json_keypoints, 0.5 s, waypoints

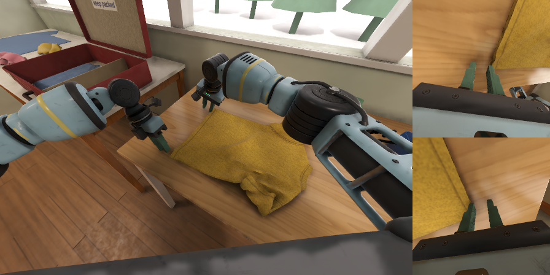R 727 -60 22, 27 9 -96, 56 79 24, 25. L 514 118 24, -22 -30 -93, -54 -76 37, 23. Base. Head -5 50. Camera 217 -7 419, 64 -6 -77, -9 -100 0
{"right": {"points": [694.9, -71.0, 137.3, 714.9, -77.4, 17.1, 740.0, -42.1, 27.6]}, "left": {"points": [539.9, 154.4, 135.0, 502.5, 101.8, 31.6, 525.8, 134.4, 15.5]}, "base": [0.0, 0.0, 0.000], "head": [-0.089, 0.874]}

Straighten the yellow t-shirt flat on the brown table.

{"right": {"points": [665.9, -82.1, 219.3, 685.7, -93.6, 99.1, 718.2, -59.7, 111.0]}, "left": {"points": [516.9, 164.5, 214.5, 492.0, 125.3, 101.3, 527.7, 156.7, 92.9]}, "base": [0.1, 0.1, 0.000]}
